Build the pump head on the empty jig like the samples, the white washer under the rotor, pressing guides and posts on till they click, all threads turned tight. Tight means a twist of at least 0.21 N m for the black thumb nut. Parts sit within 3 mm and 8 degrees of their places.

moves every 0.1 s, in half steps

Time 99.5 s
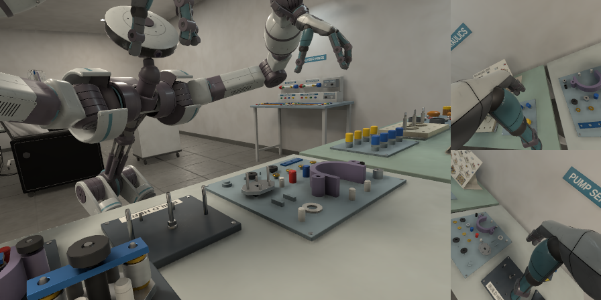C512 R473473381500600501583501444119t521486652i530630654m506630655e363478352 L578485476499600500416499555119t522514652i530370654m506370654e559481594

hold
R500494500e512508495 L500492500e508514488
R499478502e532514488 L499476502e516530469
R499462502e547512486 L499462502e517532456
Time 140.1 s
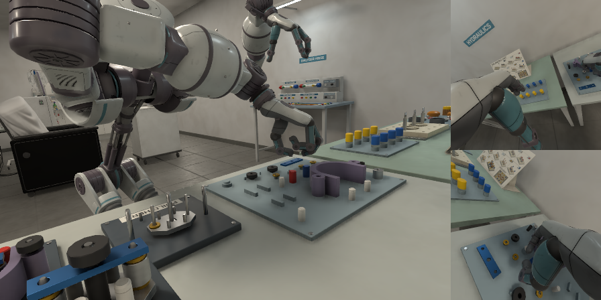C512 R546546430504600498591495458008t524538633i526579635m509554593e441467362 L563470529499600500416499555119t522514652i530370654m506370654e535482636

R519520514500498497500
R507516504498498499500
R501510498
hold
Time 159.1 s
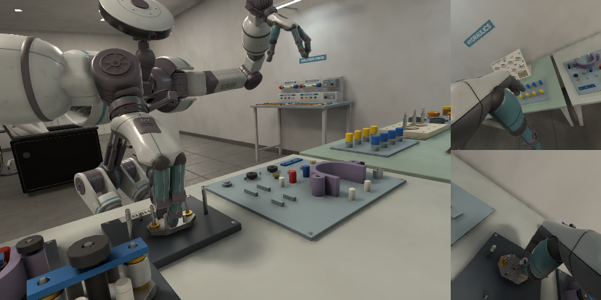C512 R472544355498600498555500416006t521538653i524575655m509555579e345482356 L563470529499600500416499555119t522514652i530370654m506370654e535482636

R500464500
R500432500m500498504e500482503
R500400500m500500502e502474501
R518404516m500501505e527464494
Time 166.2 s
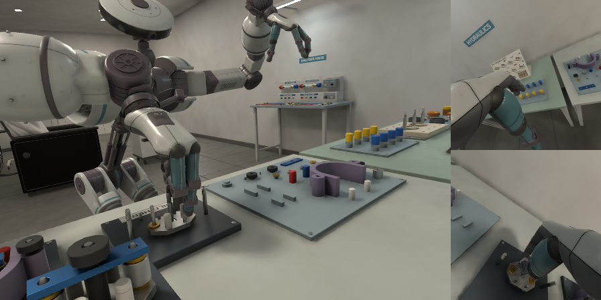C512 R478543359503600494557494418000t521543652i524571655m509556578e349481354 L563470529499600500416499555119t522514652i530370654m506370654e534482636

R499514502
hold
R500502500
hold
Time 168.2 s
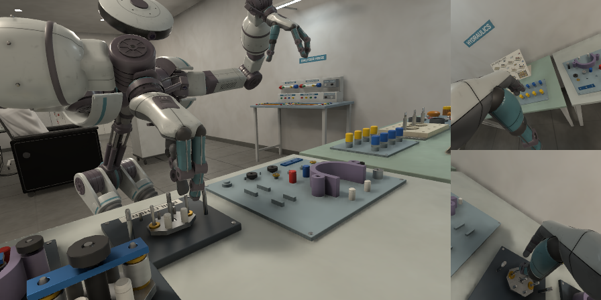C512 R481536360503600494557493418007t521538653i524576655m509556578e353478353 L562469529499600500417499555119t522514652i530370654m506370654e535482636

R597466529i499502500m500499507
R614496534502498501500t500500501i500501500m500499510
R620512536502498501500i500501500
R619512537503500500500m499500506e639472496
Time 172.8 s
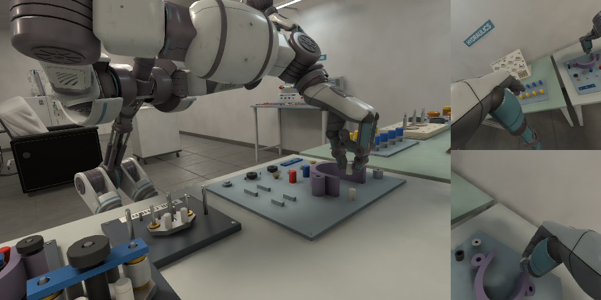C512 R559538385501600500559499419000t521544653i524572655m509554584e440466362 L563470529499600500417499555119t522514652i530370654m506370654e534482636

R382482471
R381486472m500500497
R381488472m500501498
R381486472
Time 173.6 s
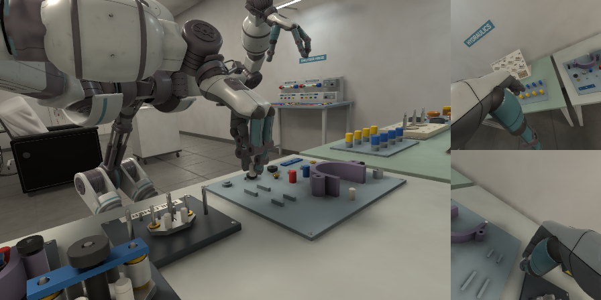C512 R507531373501600499558499419000t521545653i524572655m509555579e388466350 L563470529499600500417499555119t522514652i530370654m506370654e534482636

R381486472
R381486472
R382488471
R386486472
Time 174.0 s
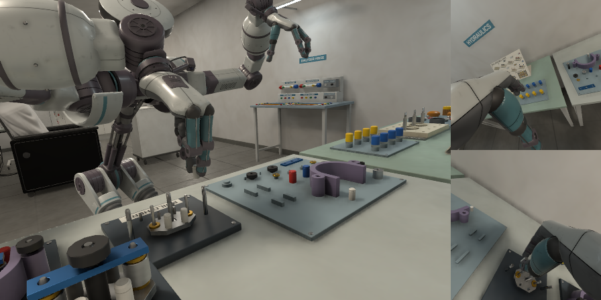C512 R481528367501600500558499418000t521545653i524572655m509555579e358474352 L563470529499600500417499555119t522514652i530370654m506370654e534482636

R401494477
R422508482500502503500
R450520488
R477528493
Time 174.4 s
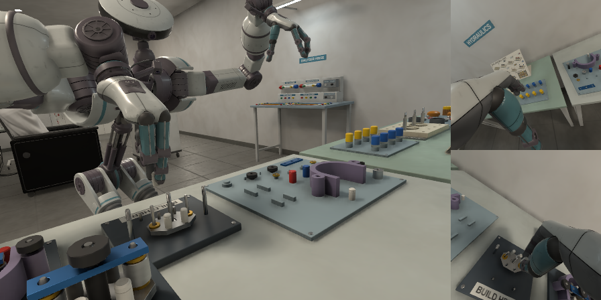C512 R467529363501600500557499418000t521545653i524572655m509555579e339482358 L563469529499600500416499555119t522514652i530370654m506370654e535482636

R494524498
R500514500
R500506500
hold
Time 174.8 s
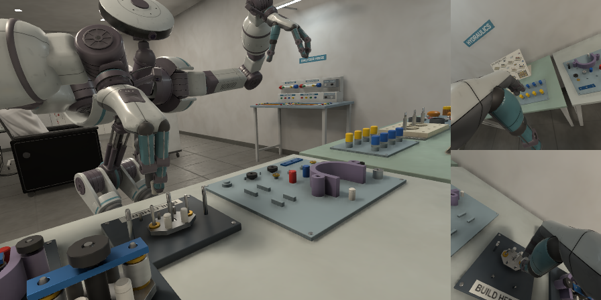C512 R466533363500600500557500418000t521545653i524572655m509555579e338483359 L563470529499600500416499555119t522514652i530370654m506370654e535482636

R500502500
hold
hold
hold
R499508502497500497500
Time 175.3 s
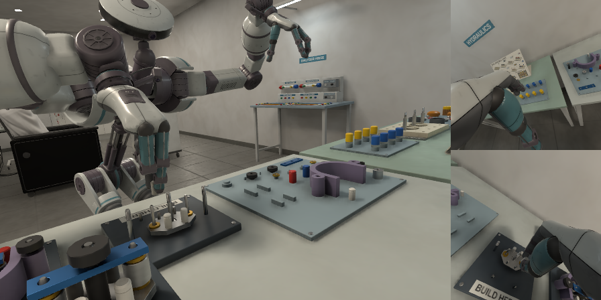C512 R466533363500600500557500418000t521545653i524572655m509555579e338483359 L563470529499600500416499555119t522514652i530370654m506370654e535482636

R499516504493500496500
R499534504
R500546503
R500542500
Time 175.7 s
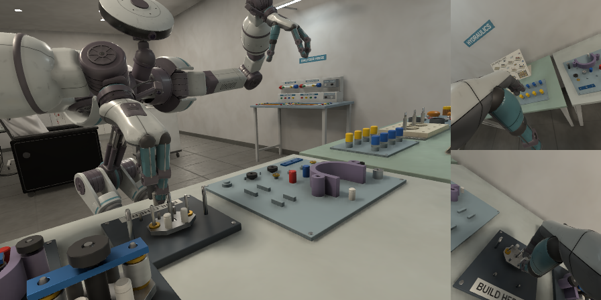C512 R466539364502600496557496418000t521545653i524572655m509555579e337485359 L563470529499600500416499555119t522514652i530370654m506370654e535482636

R500530500
R503522500
R504514501
R503508503
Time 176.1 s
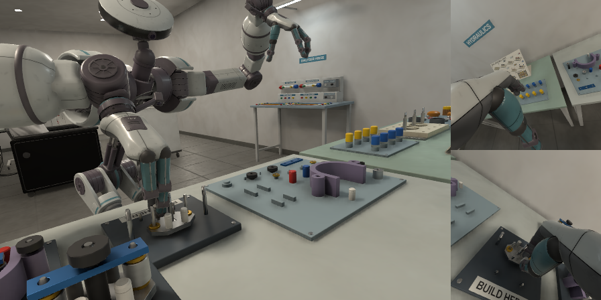C512 R466544363502600497557496418000t521545653i524572655m509555579e337486359 L563470529499600500416499555119t522514652i530370654m506370654e535482636

hold
hold
Rt501507498i501492497
Rt500502499i500497499
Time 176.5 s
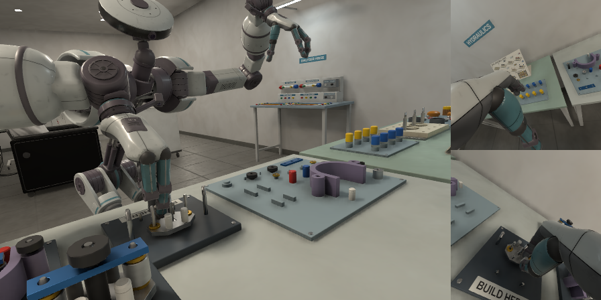C512 R466544363502600497557496418000t521545653i524572655m509555579e337486359 L563470529499600500416499555119t522514652i530370654m506370654e535482636

Rt500499500i500501500
hold
Rt500499500i500501500
hold
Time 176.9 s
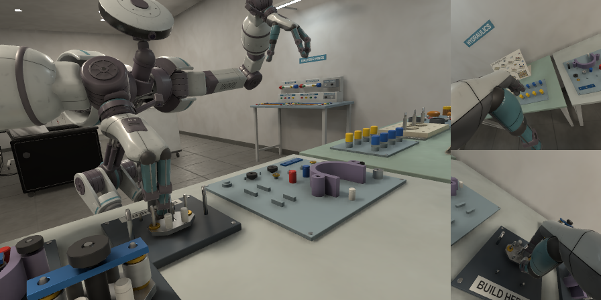C512 R466545363502600497557496418002t521543653i524574656m509555579e337486359 L563470529499600500416499555119t522514652i530370654m506370654e535482636

Rt501497500i500502500
Rt500494500i499506499m500500502
Rt500495500i499506499m500497505
Rt500497500i500505499m500499509
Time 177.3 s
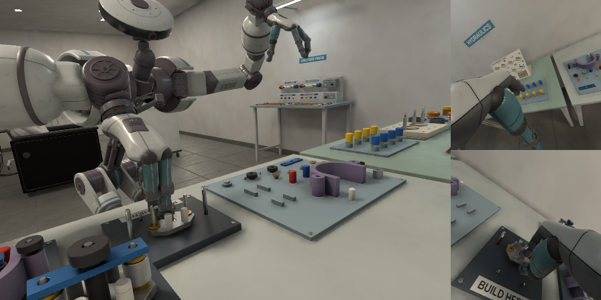C512 R466545363502600497557496418008t521538653i523579655m509554582e337486359 L563470529499600500416499555119t522514652i530370654m506370654e535482636

R500496500i500503500m500500505
R500474500i500501500m500500503
R500448500m500500503
R507416501i500499500e508476497 Le500502500
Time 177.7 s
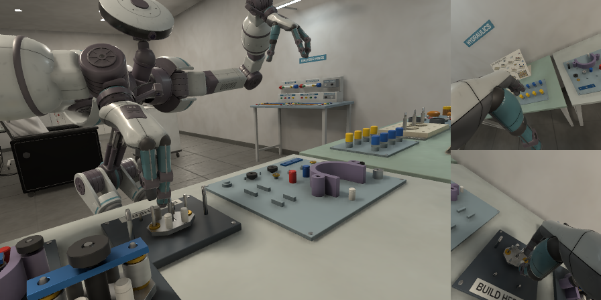C512 R466539363502600497557496418010t521538653i523581655m509554587e337485359 L563470529499600500416499555119t522514652i530370654m506370654e535482636

R521398503500502500500i500498500
R559422509500512500500i500497500m499500503
R595464516502522501500
R619498519502528501500m500500503
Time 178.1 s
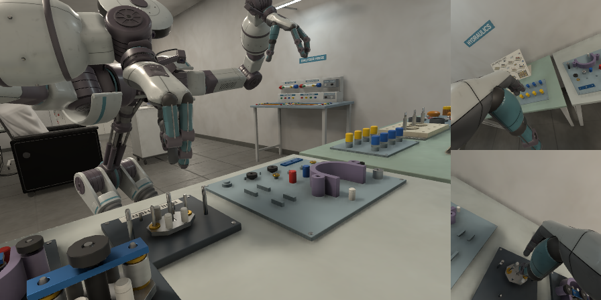C512 R481523366502600497547497412008t521537653i523579655m508554591e353476353 L562470529500600501416499555119t522514652i530370654m506370654e535482636

R626518520502530501500m500501502e678450473
R625528522502530501500e673462484 Le499496504
R622526522500528500500e669466499
R622524522500528500500e665466512
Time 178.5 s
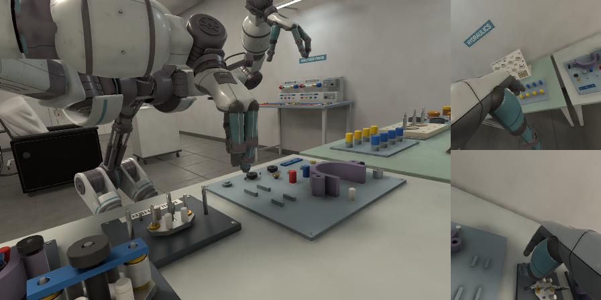C512 R505528370501600499529498404009t521537653i523578655m508554593e391467350 L563469529499600501416499555119t522514652i530370654m506370654e535482636

R625526522500528500500e662478522
R628528521500528500500e657492531
R628528521501528498500e651504540
R626528520501528498500e645514547
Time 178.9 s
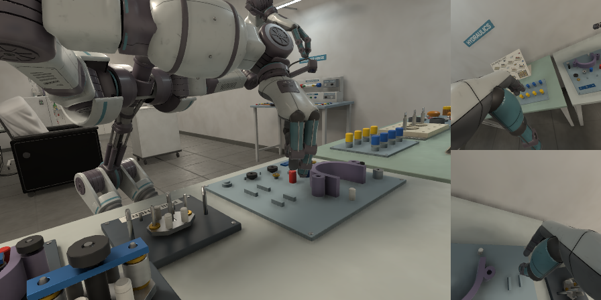C512 R535535375500600500505500400009t521537653i523578655m508554593e425464357 L563470529499600501416499555119t522514652i530370654m506370654e535482636

R623526520500528497500e641514557
R609526518498526499500e619518556
R590520515498520499500
R562520509500514497500
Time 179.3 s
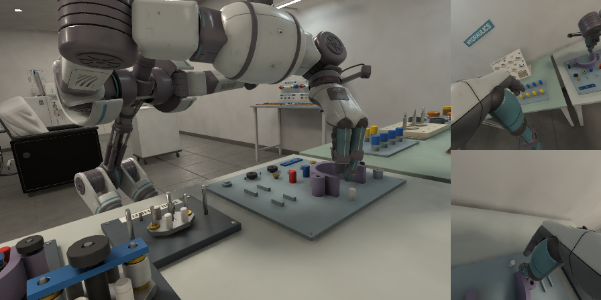C512 R558540379499600500488500401009t521537653i523578655m508554593e452468369 L563470529499600501416499555119t522514652i530370654m506370654e535482636

R533522502500508497500
R513522498
R503512497
R498506499
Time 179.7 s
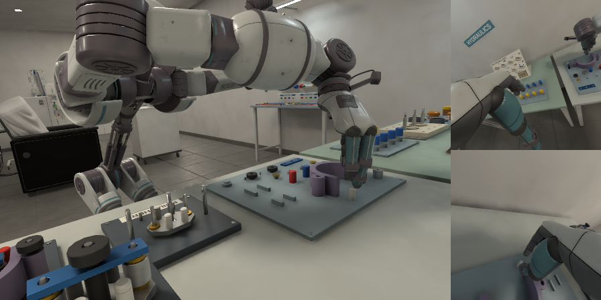C512 R560543379500600500485500401009t521537653i523578655m508554593e457471372 L563470529499600500416499555119t522514652i530370654m506370654e534482636

hold
R500502500
hold
hold
R498518499
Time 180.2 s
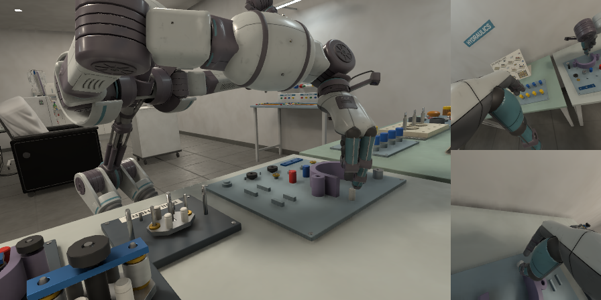C512 R561544379501600500485500401009t521537653i523578655m508554593e457471371 L563470529499600500416499555119t522514652i530370654m506370654e534482636

R498534499
R498532499
R500518500
R502508501
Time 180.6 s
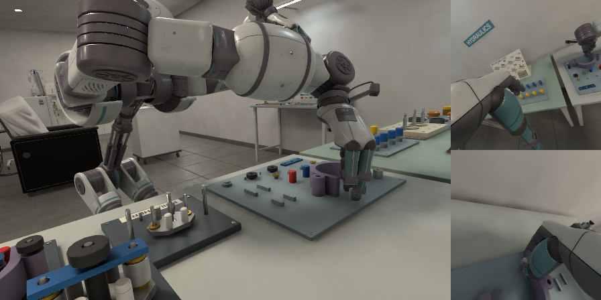C512 R560550379500600500485500401009t521537653i523578655m508554593e457474371 L563470529499600500416499555119t522514652i530370654m506370654e534482636

hold
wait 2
Rt500501500
Rt500504500i500496500
hold
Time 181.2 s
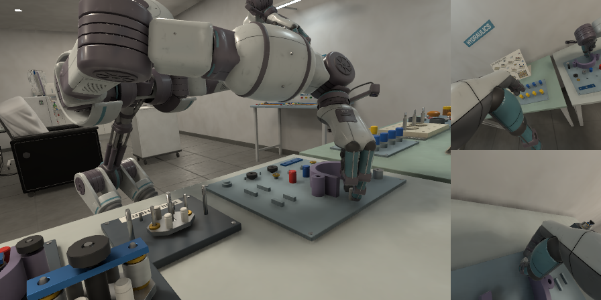C512 R560550379500600500485500401006t521539653i524577655m508554593e457474371 L563470529499600500416499555119t522514652i530370654m506370654e534482636

Rt500504500
Rt500504500i501496500
Rt500504500i501496500
Rt500504500i501496500
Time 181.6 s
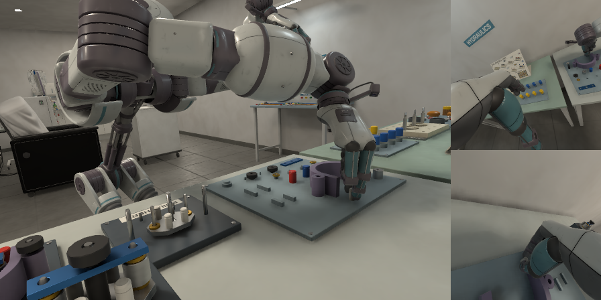C512 R560550379500600500485500401000t522543653i524573655m508554593e457474371 L563470529499600500416499555119t522514652i530370654m506370654e534482636

Rt500501500i500499500
Rt500504498i500496498m500500498
Rt501508497i501493497m500499496
R498496499t501509497i501492497
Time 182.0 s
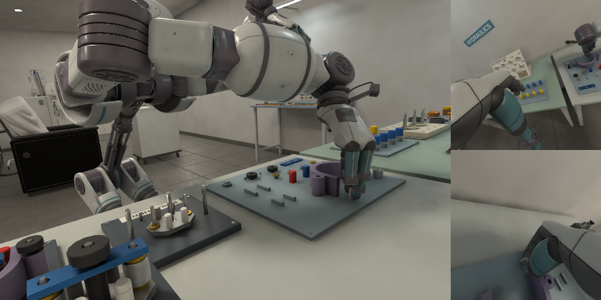C512 R560550379500600500485500401000t522544653i524572654m508554590e457474371 L563470529499600500416499555119t522514652i530370654m506370654e534482636

R497476500m500500496
R490452499m500500496
R461434495500492500500m500500496
R429430491500482500500m500500496
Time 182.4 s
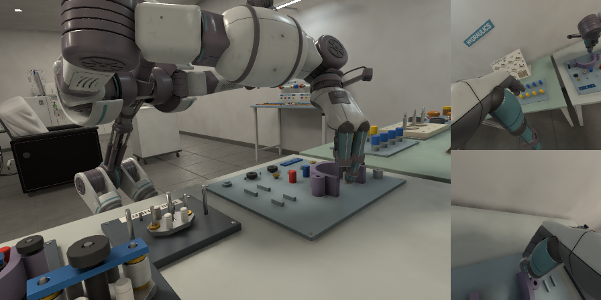C512 R557541379500600500488500401000t522544653i524572654m508554586e453469369 L563470529499600500416499555119t522514652i530370654m506370654e534482636

R398448485500474500500
R380474482502470501500m500500496
R373490482502468501500e359488446
R373494482502468501500m500500496
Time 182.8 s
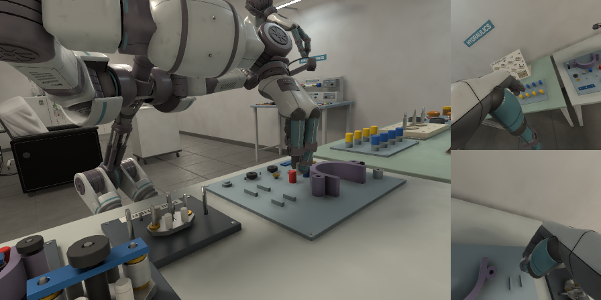C512 R529533375501600500512500401000t521544653i524572654m509554582e426464357 L563470529499600500417499555119t522514652i530370654m506370654e534482637

R371494483500468503500
R371492483500468503500
R371492483502466501500m500502499
R373492484502468501500e327526492
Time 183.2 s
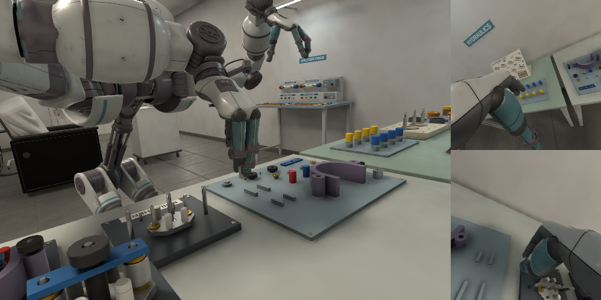C512 R502531371501600499536499407000t521544653i524572654m509555579e391467350 L563470529499600500417499555119t522514652i530370654m506370654e534482637

R374492483502468501500e329532507
R380492485502470501500e330538518
R397496487502474501500
R420498488502480501500
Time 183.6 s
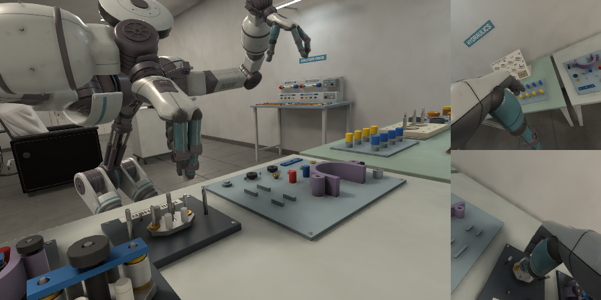C512 R479530368501600500553499415000t521544653i524572654m509556579e355475353 L563470529499600500417499555119t522514652i530370654m506370654e534482637

R448508492502486501500
R471516496502492501500
R489516498
R498510499
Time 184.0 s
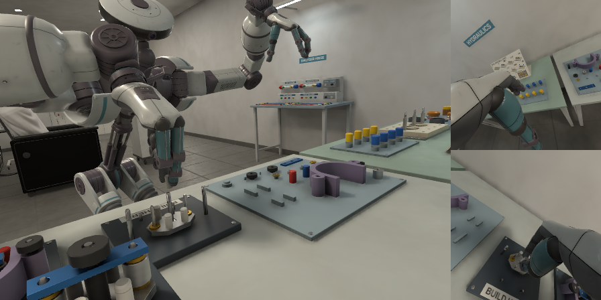C512 R472532367500600500559500420000t521544653i524572654m509556579e344480356 L563470529499600500416499555119t522514652i530370654m506370654e534482637

hold
R500502500
R500502500
hold
hold
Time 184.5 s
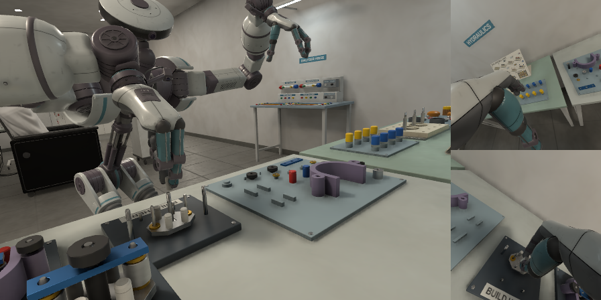C512 R472533367500600500559500419000t521544653i524572654m509556579e344480356 L563470529499600500416499555119t522514652i530370654m506370654e534482636

R500522500
R500542503
R500546503
R500540500
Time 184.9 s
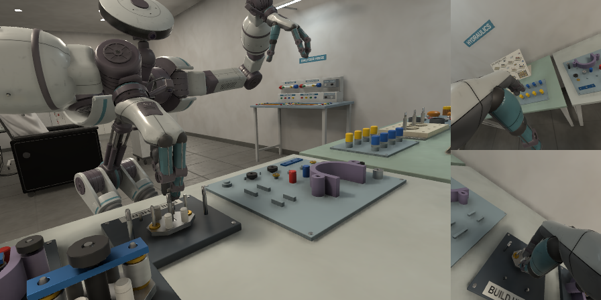C512 R472540368500600500559500419000t521544653i524572654m509556579e344482356 L563470529499600500416499555119t522514652i530370654m506370654e534482636

R503530500
R503520500
R503510500
hold
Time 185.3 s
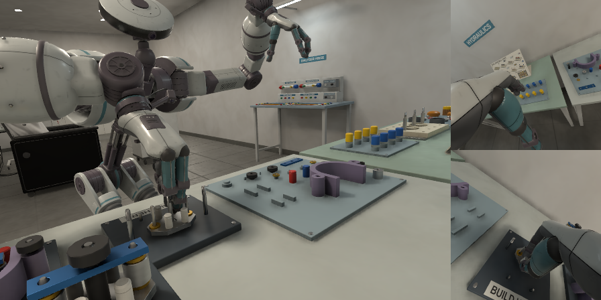C512 R472544368500600500559500419000t522544653i524572654m509556579e345483355 L563470529499600500416499555119t522514652i530370654m506370654e534482636

hold
hold
Rt501504499i501496499
Rt500499500i500499500
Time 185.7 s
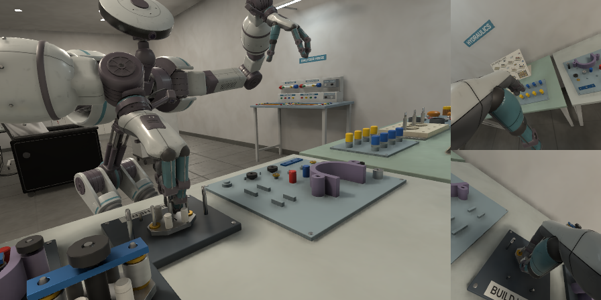C512 R472544368500600500559500419000t522544653i524572654m509556579e345483355 L563470529499600500416499555119t522514652i530370654m506370654e534482636

Ri500501500
Rt500499500
Ri500501500
Rt500499500i500501500
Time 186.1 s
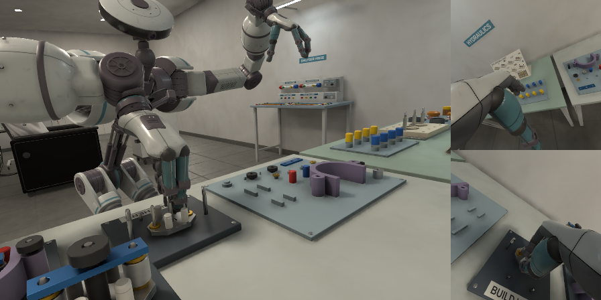C512 R472544368500600500559500419002t521542653i524573654m509556579e345483355 L563470529499600500416499555119t522514652i530370654m506370654e534482636

Ri500501500
hold
R500488500
R502464501
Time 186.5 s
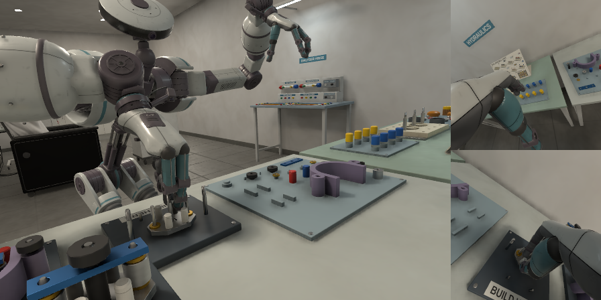C512 R472543368500600500559500419003t521542653i524574654m509556579e345483356 L563470529499600500416499555119t522514652i530370654m506370654e534482636

R522444511500498500500t500499500m500499503e525476493
R555436525500496500500t500498500i499502500m500499504e567454481
R587450537500494500500m500498509
R609480545499492502500m500499505
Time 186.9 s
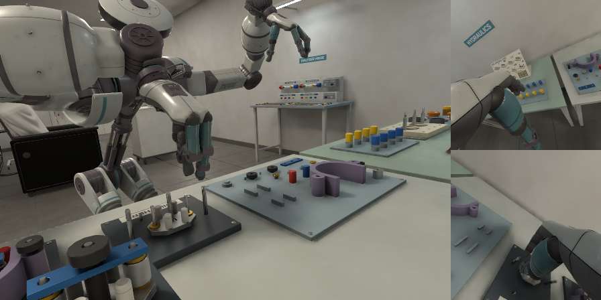C512 R483532372501600500561500421005t521540653i524576654m509555583e358475352 L562470529500600500416499555119t522514652i530370654m506370654e534482636

R621504550500492500500i500501500m500500503
R621510553500492500500m500500503e644466488
R618508553500492500500e640468498
R618506553500492497500m500500503e635478507
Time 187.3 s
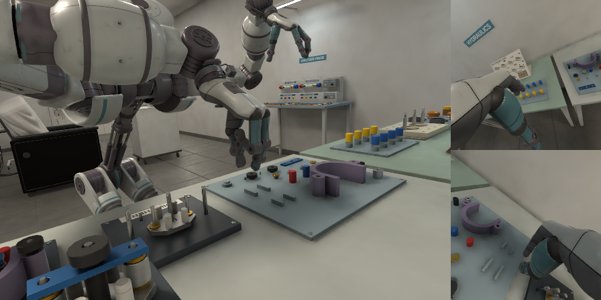C512 R509533384499600500566501425005t521540653i524577654m509554589e389467350 L563470529499600501416499555119t522514652i530370654m506370654e534482636

R620510552500492497500m500500503e631484514
R621510550500492497500e626488520
R621508550500492497500m500500503e627494528
R620508552498492499500e618496532
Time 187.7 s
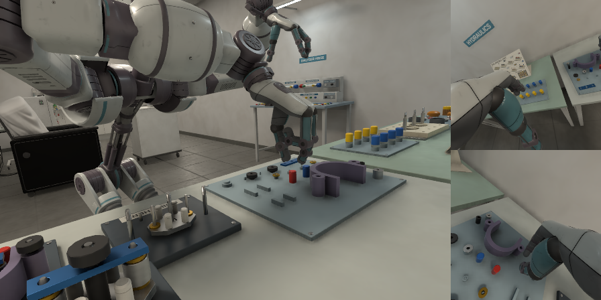C512 R539535397499600500571501430005t521540653i524577654m509554592e418464354 L563470529499600501416499555119t522514652i530370654m506370654e535482636

R620508552500492497500e615498539
R618510550500492497500
R619508549500492497500
R619508549500492497500
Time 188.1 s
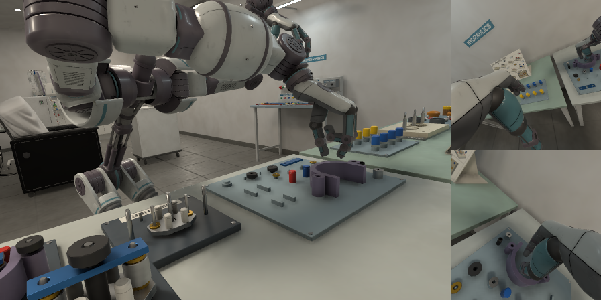C512 R565537408499600500575501434005t521540653i524577654m509554593e443465364 L563470529499600501416499555119t522514652i530370654m506370654e535482636

R606508545500492497500
R589506538500492497500
R564510524
R539516510500498497500
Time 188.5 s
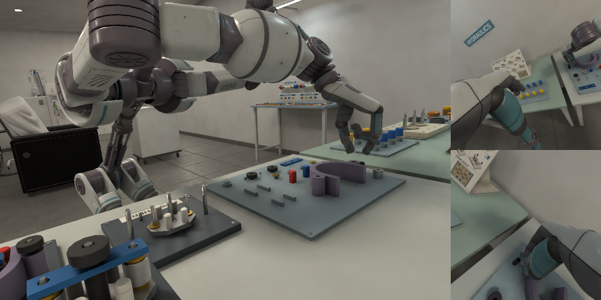C512 R581539416499600501578501437005t521540653i524577654m509554593e460468375 L563470529499600500416499555119t522514652i530370654m506370654e535482636

R519518503
R506514500
R501508498
hold
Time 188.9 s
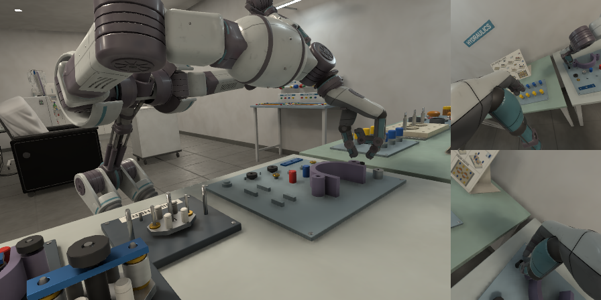C512 R583542416500600501578500438005t521540653i524577654m509554593e462470376 L563470529499600500416499555119t522514652i530370654m506370654e535482636

hold
hold
R501518498t500496500i499504500e503504503
R501534498e504512501
R501534498e503514500
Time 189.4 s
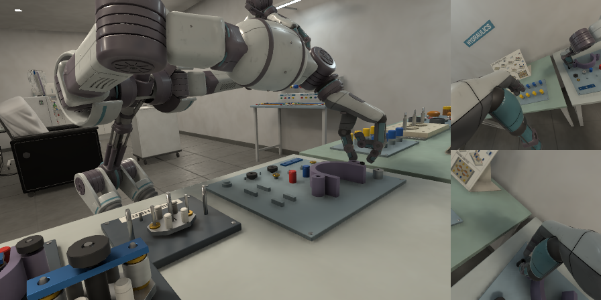C512 R584545416500600500578500438009t521537653i523579654m509554593e463471376 L563469529499600500416499555119t522514652i530370654m506370654e535482636

R500522497
R500508500
hold
hold
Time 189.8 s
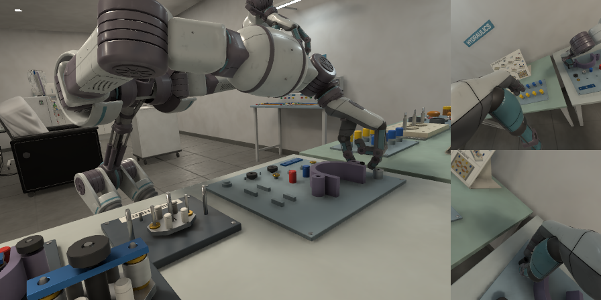C512 R584548416500600501578500438011t521536653i523580655m509554593e463472376 L563470529499600500416499555119t522514652i530370654m506370654e535482636

hold
Rt500501500
Rt500504500i500496500
hold
hold
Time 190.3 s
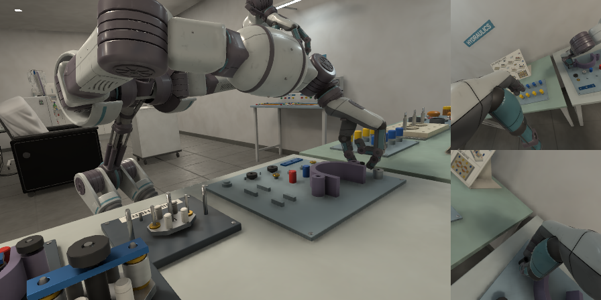C512 R584548416500600500578500438006t521539653i523577655m509554593e463472376 L563470529499600500416499555119t522514652i530370654m506370654e535482636

Rt500503500i500496500
Ri500496500
Rt500503500
Rt500499500i500499500
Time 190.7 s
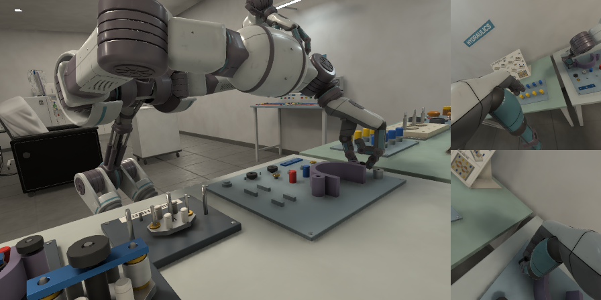C512 R584548416500600500578500438003t521541653i524575655m509554593e463472376 L563470529499600500416499555119t522514652i530370654m506370654e535482636

Rt500503499i500497499m500500499
Rt501506498i501493498m500500496
R500496500t501509498i501492498
R500478500m500500496
